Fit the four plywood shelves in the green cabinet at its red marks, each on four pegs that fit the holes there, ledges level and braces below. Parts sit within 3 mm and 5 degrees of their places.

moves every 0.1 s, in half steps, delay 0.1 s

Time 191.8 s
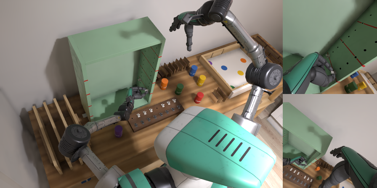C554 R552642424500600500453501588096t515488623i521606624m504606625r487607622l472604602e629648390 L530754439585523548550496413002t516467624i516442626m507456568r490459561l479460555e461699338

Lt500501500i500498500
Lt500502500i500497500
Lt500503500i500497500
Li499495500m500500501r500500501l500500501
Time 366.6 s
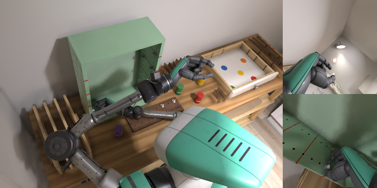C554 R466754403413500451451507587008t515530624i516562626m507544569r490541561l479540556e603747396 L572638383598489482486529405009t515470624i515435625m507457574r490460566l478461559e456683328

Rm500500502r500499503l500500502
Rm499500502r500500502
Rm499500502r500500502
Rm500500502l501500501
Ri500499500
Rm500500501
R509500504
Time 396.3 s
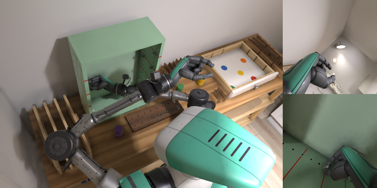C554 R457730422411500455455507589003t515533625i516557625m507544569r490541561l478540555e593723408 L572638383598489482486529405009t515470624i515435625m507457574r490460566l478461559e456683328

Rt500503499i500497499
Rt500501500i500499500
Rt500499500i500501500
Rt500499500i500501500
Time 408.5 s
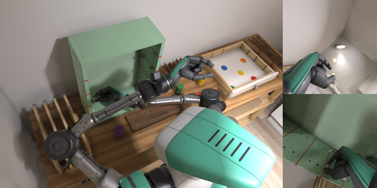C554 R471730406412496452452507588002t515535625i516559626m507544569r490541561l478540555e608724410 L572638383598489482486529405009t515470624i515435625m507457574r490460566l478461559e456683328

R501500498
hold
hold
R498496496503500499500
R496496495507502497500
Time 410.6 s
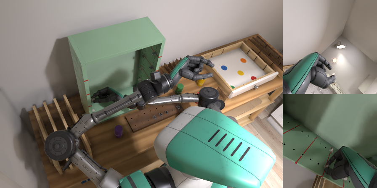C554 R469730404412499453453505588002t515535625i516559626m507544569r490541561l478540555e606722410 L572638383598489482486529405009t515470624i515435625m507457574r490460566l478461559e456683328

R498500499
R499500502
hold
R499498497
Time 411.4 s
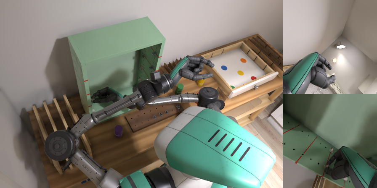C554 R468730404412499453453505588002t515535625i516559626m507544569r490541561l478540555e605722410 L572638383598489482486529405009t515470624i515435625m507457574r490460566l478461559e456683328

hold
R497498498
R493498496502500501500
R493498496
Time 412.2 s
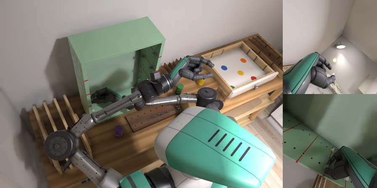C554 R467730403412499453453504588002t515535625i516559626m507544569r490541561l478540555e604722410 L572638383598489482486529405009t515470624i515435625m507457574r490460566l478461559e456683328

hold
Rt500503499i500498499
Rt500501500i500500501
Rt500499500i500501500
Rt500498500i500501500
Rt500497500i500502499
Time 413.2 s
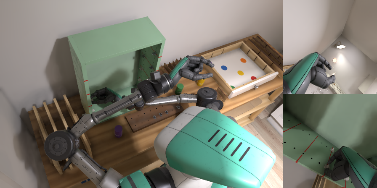C554 R467730403412499453453504588008t515531625i515563626m507544569r490541561l478540555e604722410 L572638383598489482486529405009t515470624i515435625m507457574r490460566l478461559e456683328

Rm499500502l500499502
R503498502m499500502r500500502l500500502
R509498504r499500502
R518500509
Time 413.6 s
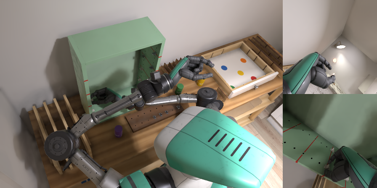C554 R467730403412499453453504588010t515529625i515564626m506544573r491541564l479539559e604722410 L572638383598489482486529405009t515470624i515435625m507457574r490460566l478461559e456683328

R527500513m500500501
R540500519500498500500
R554500524504496498500
R562500519512492496500
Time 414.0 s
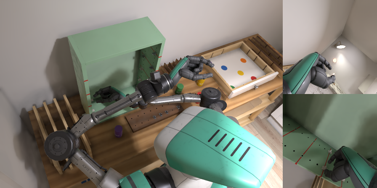C554 R473730407412499453453504588010t515529625i515565626m506543574r490541566l479539560e610722411 L572638383598489482486529405009t515470624i515435625m507457574r490460566l478461559e456683328

R561500509523488494500
R557504497528482490500
R555504489529480488500
R557504487532480488500
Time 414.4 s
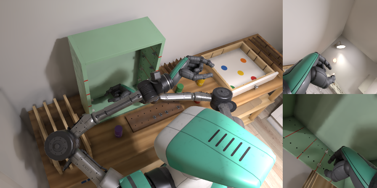C554 R486731409416511446445495584010t515529625i515565626m506543574r490541566l479539560e623720411 L572638383598489482486529405009t515470624i515435625m507457574r490460566l478461559e456683328

R558506485530480487500
R559506484529478488500
R559506484529478488500
R562508483529478488500
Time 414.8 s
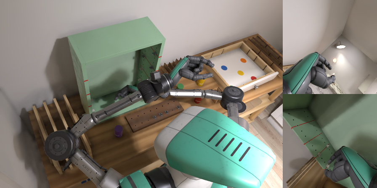C554 R499734405427531439433482572010t515529625i515565626m506543574r490541566l479539560e634716409 L572638383598489482486529405009t515470624i515435625m507457574r490460566l478461559e456683328

R562508486529478488500
R564510487529478488500
R564510487527476489500
R564510490527476489500e538484482
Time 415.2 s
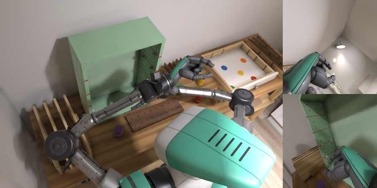C554 R513736402441551438420475555010t515529625i515565626m506543574r490541566l479539560e644714405 L572638383598489482486529405009t515470624i515435625m507457574r490460566l478461559e456683328

R565512495528476490500e535480483
R567512501528476490500
R569514505528476490500
R570514513530476491500
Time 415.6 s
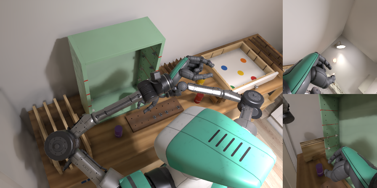C554 R528740401456568441410472534010t515529625i515565626m506543574r490541566l479539560e653711401 L572638383598489482486529405009t515470624i515435625m507457574r490460566l478461559e456683328

R571514520530476491500
R572516529528476490500
R572516536528478490500
R573516541527478492500
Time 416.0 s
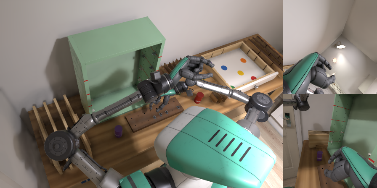C554 R545744406471583452404473512010t515529625i515565626m506543574r490541566l479539560e659708396 L572638383598489482486529405009t515470624i515435625m507457574r490460566l478461559e456683328

R573516546529476493500
R572518547529476493500
R571520549529476493500
R566522549529476493500
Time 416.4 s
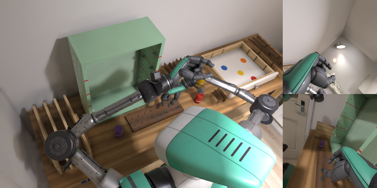C554 R561748416483593467403478490010t515529625i515565626m506543574r490541566l479539560e664706393 L572638383598489482486529405009t515470624i515435625m507457574r490460566l478461559e456683328

R563524549529476493500
R558524543527476492500
R550528538527476492500
R537534527522480493500
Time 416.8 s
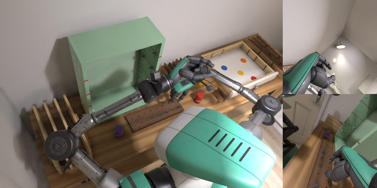C554 R576754427492598485406487469010t515529625i515565626m506543574r490541566l479539560e665705392 L572638383598489482486529405009t515470624i515435625m507457574r490460566l478461559e456683328

R526542515515484496500
R516540505
R506532499e499498502
R501520496
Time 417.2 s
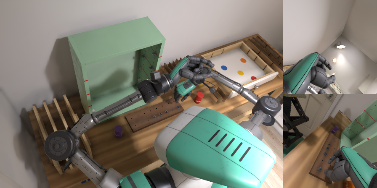C554 R582762431496600496410495457010t515529625i515565626m506543574r490541566l479539560e665706391 L572638383598489482486529405009t515470624i515435625m507457574r490460566l478461559e456683328

hold
hold
hold
R501516496
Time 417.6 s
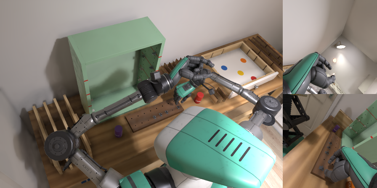C554 R582765431496600496410495457010t515529625i515565626m506543574r490541566l479539560e665706391 L572638383598489482486529405009t515470624i515435625m507457574r490460566l478461559e456683328

R503532492
R506532492
R504522493
R503514495
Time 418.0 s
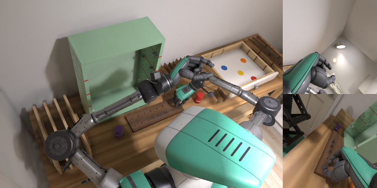C554 R583770429496600496410495457010t515529625i515565626m506543574r490541566l479539560e666707391 L572638383598489482486529405009t515470624i515435625m507457574r490460566l478461559e456683328

R501508498
hold
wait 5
R501500498
hold
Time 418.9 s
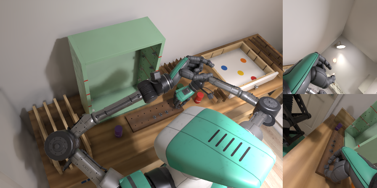C554 R583772429496600496410495457010t515529625i515565626m506543574r490541566l479539560e666707391 L572638383598489482486529405009t515470624i515435625m507457574r490460566l478461559e456683328

R501498498
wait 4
R499500502
hold
hold
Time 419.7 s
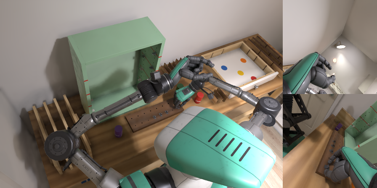C554 R583772429496600496410495457010t515529625i515565626m506543574r490541566l479539560e666707390 L572638383598489482486529405009t515470624i515435625m507457574r490460566l478461559e456683328

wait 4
R501500498
hold
hold
hold
Rt500506500i501494500
hold
Rt500506500i501494500
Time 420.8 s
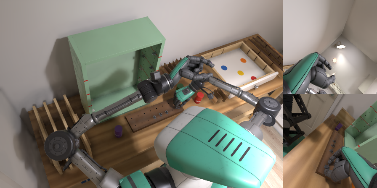C554 R583772429496600496410495457006t515532625i515562626m506543574r490541566l479539560e666707390 L572638383598489482486529405009t515470624i515435625m507457574r490460566l478461559e456683328

Rt500506500i501494500
Rt500503499i500496499
Rt501505498i501494498m500500498r500500498l500500498
Rm500500497r500500497
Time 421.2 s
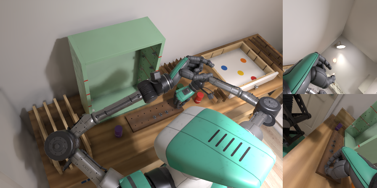C554 R583772429496600496410495457002t515535625i516559626m506543574r490541566l479539560e666707390 L572638383598489482486529405009t515470624i515435625m507457574r490460566l478461559e456683328

Rm500500497l501500497
Ri500496498m500500497r500500497
hold
Rm500500497l500501498
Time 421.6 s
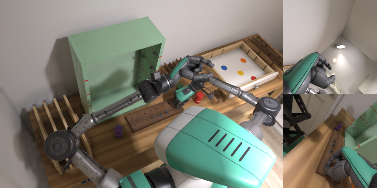C554 R583772429496600496410495457001t515535624i516558626m506544571r490541562l479539556e666707390 L572638383598489482486529405009t515470624i515435625m507457574r490460566l478461559e456683328

R500498500
R500496500
R500494500
R499492497
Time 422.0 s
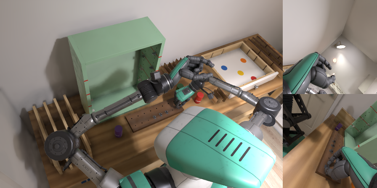C554 R583772429496600496410495457002t515535624i516559625m506544568r490541561l478540555e666707390 L572638383598489482486529405009t515470624i515435625m507457574r490460566l478461559e456683328

hold
R500496500
hold
hold
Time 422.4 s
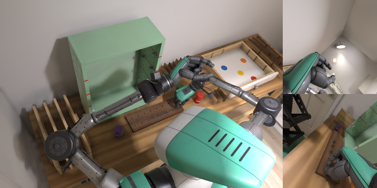C554 R583771429496600496410495457002t515535624i516559625m506544568r490541561l478540555e666707390 L572638383598489482486529405009t515470624i515435625m507457574r490460566l478461559e456683328

hold
R500488500
R500472500
R501448498
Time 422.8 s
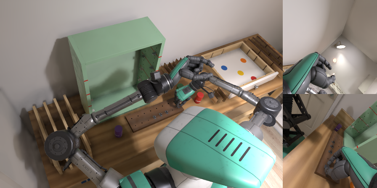C554 R583769429496600495410495457002t515535624i516559625m506544568r490541561l478540555e666706390 L572638383598489482486529405009t515470624i515435625m507457574r490460566l478461559e456683328

R498432496
R483434486491510503500
R463444476480520508500
R448456466475522510500
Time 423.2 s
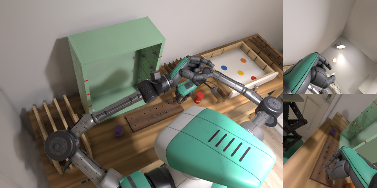C554 R580756427494599491408491462002t515535624i516559625m506544568r490541561l478540555e667704389 L572638383598489482486529405009t515470624i515435625m507457574r490460566l478461559e456683328

R439462462472524510500
R432468458472524510500
R428470457472522510500
R424470455472522510500t500504499r500501500
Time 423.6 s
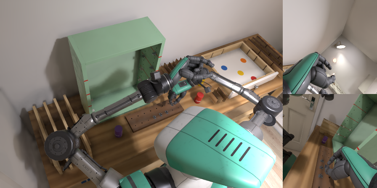C554 R566748418484595473404479482002t515535624i516559625m506544568r490541561l478540555e666705391 L572638383598489482486529405009t515470624i515435625m507457574r490460566l478461559e456683328

R422470455472522510500e485502516
R419472456472522510500
R417472459471522512500
R416472464471522512500
